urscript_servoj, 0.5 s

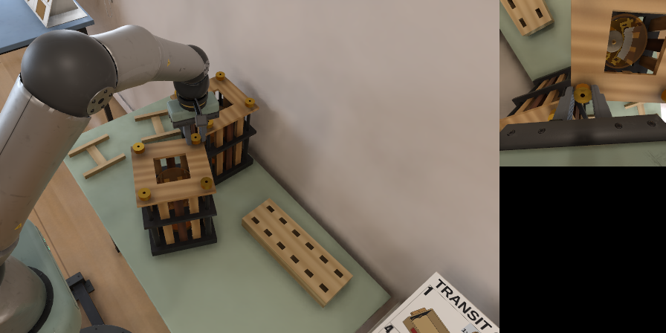R joints 13 36 38 101 -27 52 -39, 546 134 275, 1 1 -100, -97 26 0, 26. Torso joints 592. Base. Camera 214 -436 985, 42 46 -78, 78 -62 6
servoj([0.2299, 0.6319, 0.6577, 1.7583, -0.4695, 0.9061, -0.6803])
rq_move(195)
set_torso([0.592])
set_base([0.000, 0.000, 0.0000])

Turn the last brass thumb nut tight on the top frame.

servoj([0.0431, 0.5725, 0.4036, 1.7558, -0.2876, 0.8721, 0.2648])
rq_move(218)
set_base([0.000, 0.000, 0.0005])
